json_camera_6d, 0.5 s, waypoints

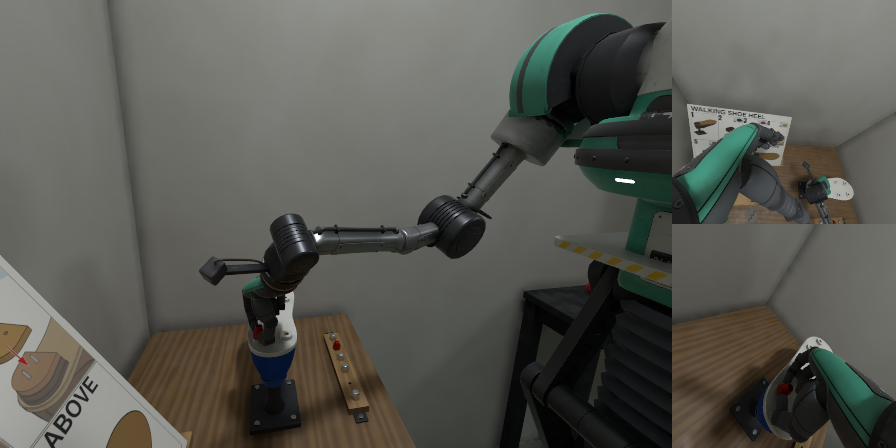R -130 195 556, -3 97 23, -54 -21 82, 8, tips 17 31 106, 18 62 108, 7 45 63, -9 42 56, -22 41 51. L -34 -202 185, -15 48 86, 86 -37 35, 96, tips 15 12 123, 21 -106 124, 4 -106 125, -13 -107 122, -28 -104 102. Base. Camera 494, 2 -97 -24
{"right": {"position": [-0.130, 0.195, 0.556], "rotation": [-0.842, 0.105, -0.530, -0.539, -0.211, 0.815], "gripper": 0.008, "thumb": [0.017, 0.031, 0.106], "index": [0.018, 0.062, 0.108], "middle": [0.007, 0.045, 0.063], "ring": [-0.009, 0.042, 0.056], "little": [-0.022, 0.041, 0.051]}, "left": {"position": [-0.034, -0.202, 0.185], "rotation": [-0.487, -0.795, 0.362, 0.861, -0.368, 0.351], "gripper": 0.096, "thumb": [0.015, 0.012, 0.123], "index": [0.021, -0.106, 0.124], "middle": [0.004, -0.106, 0.125], "ring": [-0.013, -0.107, 0.122], "little": [-0.028, -0.104, 0.102]}, "base": [0.000, 0.000, 0.000]}

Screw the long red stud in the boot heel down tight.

{"right": {"position": [-0.132, 0.196, 0.557], "rotation": [0.143, 0.241, -0.960, -0.990, 0.018, -0.142], "gripper": 0.014, "thumb": [0.017, 0.026, 0.106], "index": [0.017, 0.066, 0.108], "middle": [0.007, 0.044, 0.068], "ring": [-0.010, 0.042, 0.059], "little": [-0.021, 0.040, 0.054]}, "left": {"position": [-0.034, -0.203, 0.186], "rotation": [-0.487, -0.794, 0.363, 0.861, -0.367, 0.352], "gripper": 0.096, "thumb": [0.015, 0.012, 0.123], "index": [0.021, -0.106, 0.124], "middle": [0.004, -0.106, 0.125], "ring": [-0.013, -0.107, 0.122], "little": [-0.028, -0.104, 0.102]}, "base": [0.000, 0.000, 0.000]}
